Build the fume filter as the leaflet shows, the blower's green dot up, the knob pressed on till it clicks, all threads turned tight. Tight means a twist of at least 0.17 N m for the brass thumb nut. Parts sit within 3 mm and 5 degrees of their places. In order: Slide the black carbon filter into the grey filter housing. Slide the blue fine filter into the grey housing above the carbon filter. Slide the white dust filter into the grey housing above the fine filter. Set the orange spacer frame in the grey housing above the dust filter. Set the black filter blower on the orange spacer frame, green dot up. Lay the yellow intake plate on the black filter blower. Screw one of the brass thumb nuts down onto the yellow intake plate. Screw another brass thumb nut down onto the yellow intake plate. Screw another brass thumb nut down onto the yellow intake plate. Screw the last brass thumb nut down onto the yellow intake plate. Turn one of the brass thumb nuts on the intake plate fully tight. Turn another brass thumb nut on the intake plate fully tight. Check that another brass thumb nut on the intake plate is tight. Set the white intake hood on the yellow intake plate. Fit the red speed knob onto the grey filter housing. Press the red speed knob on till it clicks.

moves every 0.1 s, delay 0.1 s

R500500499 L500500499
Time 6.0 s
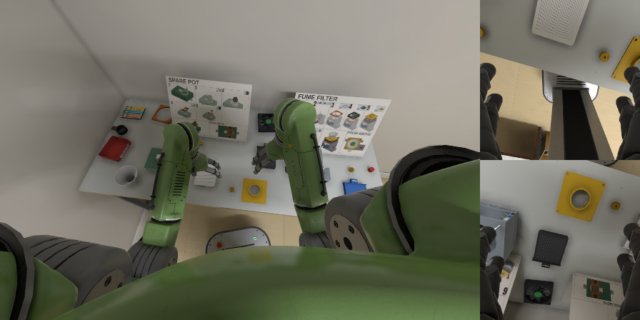C564 R533643314500600500401500484126t518426647i518574647m482574647r482426647e549608244 L462659310500600500599500516126t518574647i518426647m482426647r482574647e451614236

R500502501500496500500t500505500i500495500m500495500r500505500
R500505505500489500500
R501510511500480500500t500504500i500496500m500496500r500504500
R502514517500471500500t500506502i500490503m500490503r500510503e497511514 Le500499500
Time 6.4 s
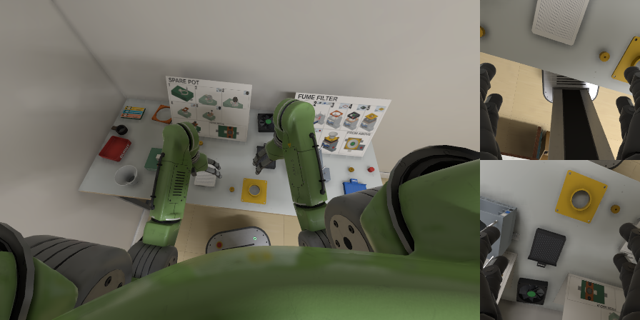C564 R533645315500600500404500473122t518431647i518569647m482569647r482431647e549609245 L462659310500600500599500516126t518574647i518426647m482426647r482574647e451615236

R502517520500464500500t500521504i500469504m500469504r500531504e496511516
R502519521501461500500t500503501i500494501m500494501r500506501
R502519521501461500500t500511501i500482501m500482501r500518501
R502519522501461500500t500488497i500518496m500518496r500482496 L500499499
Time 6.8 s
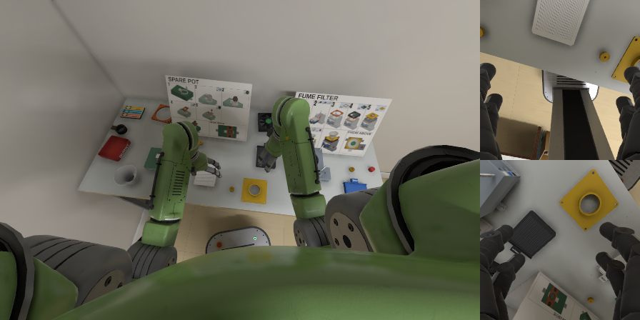C564 R534651324500600500430500429094t518442650i518552650m482552650r482448650e547611251 L462658310500600500599500516126t518574647i518426647m482426647r482574647e451613236

R502519522501461500500t500490497
R502519521501460500500
R502520521501460500500
R502520522501460500500
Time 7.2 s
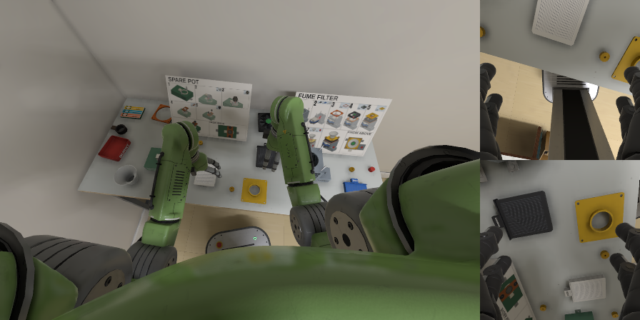C564 R534659332500600499473499404116t518433647i518565647m482565647r482435647e546613258 L462658310500600500599500516126t518574647i518426647m482426647r482574647e451613236

R502519522501461500500
R502519521501461500500
R502519521501460500500
R502519521501460500500
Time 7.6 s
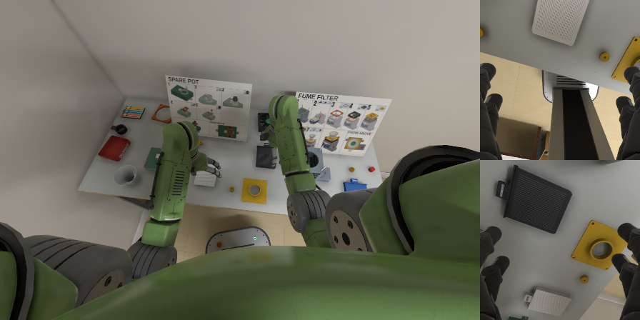C564 R535668343500600499536499407119t518432647i518567647m482567647r482433647e545614266 L462658310500600500599500516126t518574647i518426647m482426647r482574647e451613236

R502519521501460501500
R502519521501461501500
R502520522501461500500
R502521522501461500500e499496521
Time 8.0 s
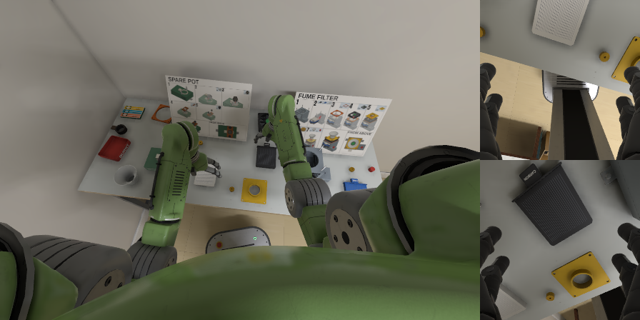C564 R536675351500600499577499436119t518432647i518568647m482567647r482433647e545614275 L462658310500600500599500516126t518574647i518426647m482426647r482574647e451613236

R502523519502465500500
R501527514502472500500
R501527508501482500500
R500522503501492500500
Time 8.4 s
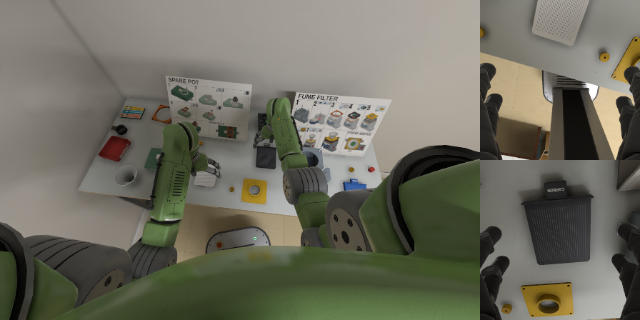C564 R537688359500600499599500484119t518432647i518568647m482567647r482433647e544614283 L462659310500600500599500516126t518574647i518426647m482426647r482574647e451614235

R500514500
hold
R500500499
hold
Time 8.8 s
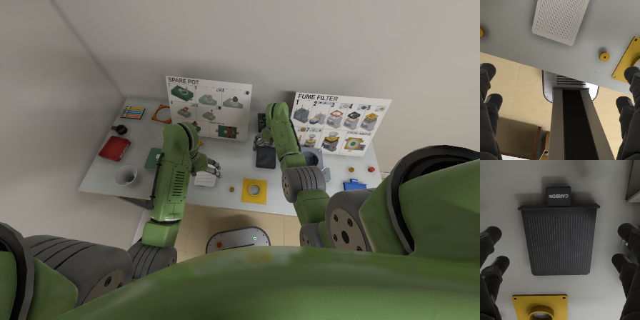C564 R537693360500600500599500488119t518432647i518568647m482567647r482433647e544616285 L462659310500600500599500516126t518574647i518426647m482426647r482574647e450614235

hold
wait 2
R500499498
hold
hold
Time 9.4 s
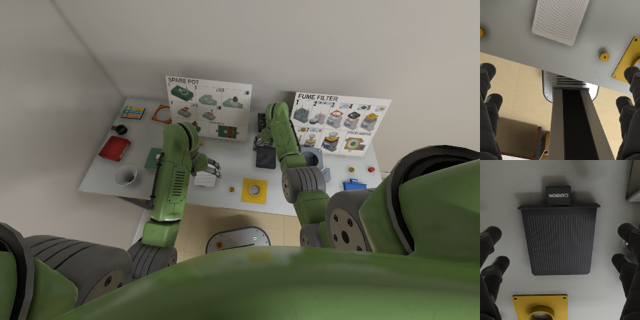C564 R537693360500600500599500488119t518432647i518568647m482567647r482433647e544616284 L462659310500600500599500516126t518574647i518426647m482426647r482574647e450614235

hold
R500508500
R500518500
R500524499
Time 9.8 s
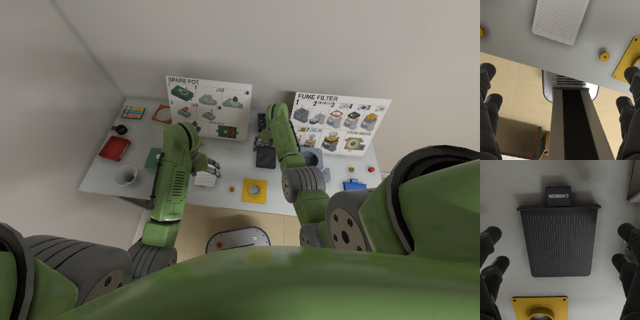C564 R537695360500600500599500488119t518432647i518568647m482567647r482433647e544617285 L462659310500600500599500516126t518574647i518426647m482426647r482574647e451614236

R500524499
R500522499
R500517499
R500510499
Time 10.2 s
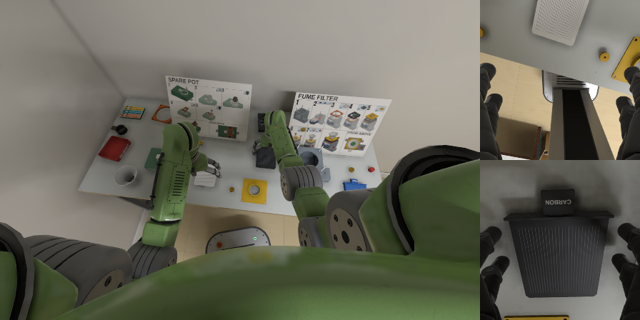C564 R537705360500600500599500488119t518432647i518568647m482567647r482433647e544619286 L462659310500600500599500516126t518574647i518426647m482426647r482574647e450614235

hold
hold
hold
Rt500507500i500495500m500495500r500505500
Rt500513500i500489500m500489500r500511500
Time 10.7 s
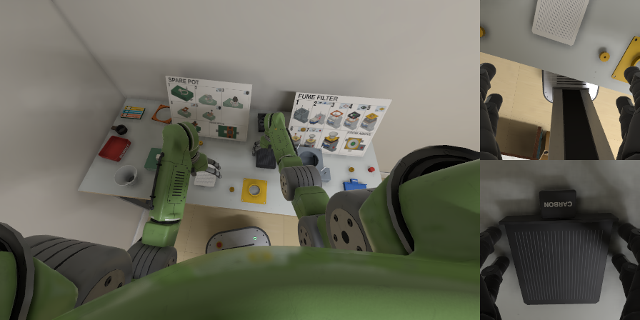C564 R537707360500600500599500488119t518432647i518567647m482567647r482433647e544620287 L462659310500600500599500516126t518574647i518426647m482426647r482574647e451614235

Rt500512500i500488500m500488500r500512500
Rt500507500i500496500m500496500r500504500
Rt500493500
Rt500507502i500479501m500479501r500520501
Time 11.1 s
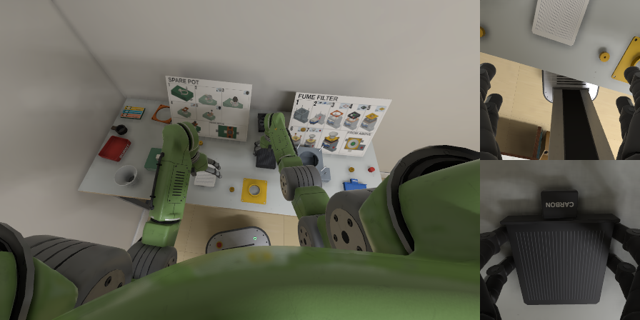C564 R537707360500600500599500488100t518443647i518559647m482559647r482442647e544620287 L462659310500600500599500516126t518574647i518426647m482426647r482574647e450614235

Rt500524501i500458497m500458497r500542497
Rt500537498i500444489m500444489r500557489
Ri500446489m500446489r500558488
hold
R500494499
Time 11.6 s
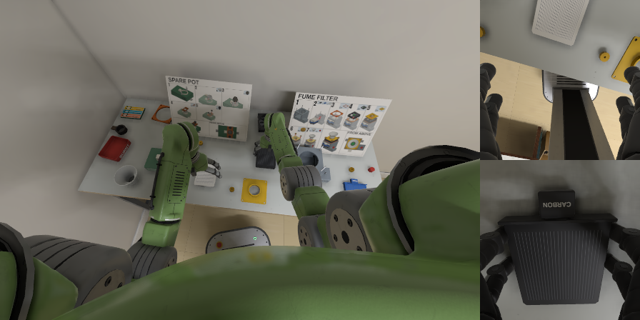C564 R537707360500600500599500488096t518443648i518554647m482554647r482443647e544620287 L462659310500600500599500516126t518574647i518426647m482426647r482574647e450614235

R500485499r500557489
R499474498500502500500
R499464496500507500500
R498459491500517500500
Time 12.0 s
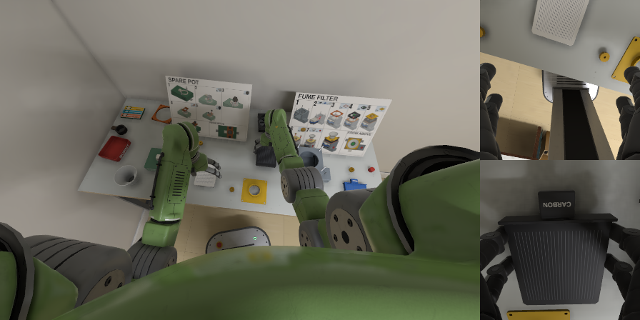C564 R537700359500600500599500486096t518443648i518554647m482554647r482443647e544619285 L462659310500600500599500516126t518574647i518426647m482426647r482574647e450614235

R497457486500528500500
R495457482499535500500
R495456481499539500500
R495456481499540500500
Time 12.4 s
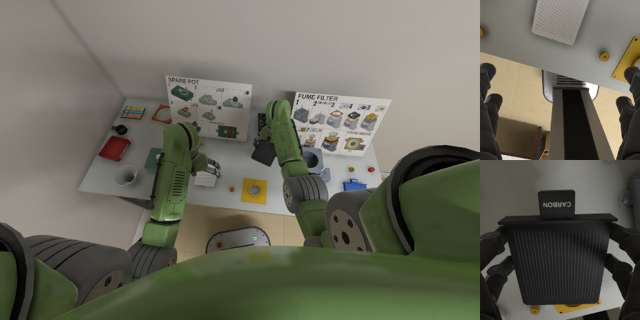C564 R535682354500600501585500448096t518443648i518554647m482554647r482443647e544616278 L462659310500600500599500516126t518574647i518426647m482426647r482574647e450614236

R495456480499541500500
R495457480499540501500
R496459482499537500500
R497466485499531500500
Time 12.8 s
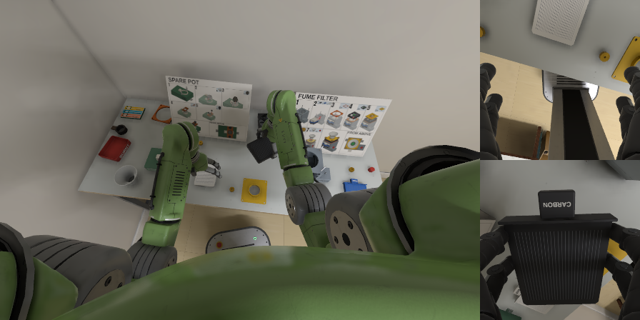C564 R533664346500600501543501410095t518443648i518554647m482554647r482443647e544613271 L462659310500600500599500516126t518574647i518426647m482426647r482574647e451614236

R497475489499523500500
R498486493499514500500
R499494497
R500498499
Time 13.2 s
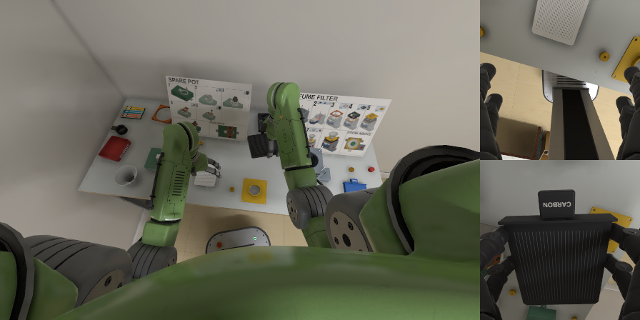C564 R532655343500600500516500401095t518443648i518554647m482554647r482443647e544610268 L462659310500600500599500516126t518574647i518426647m482426647r482574647e451614236

hold
hold
B500500497
B500500487
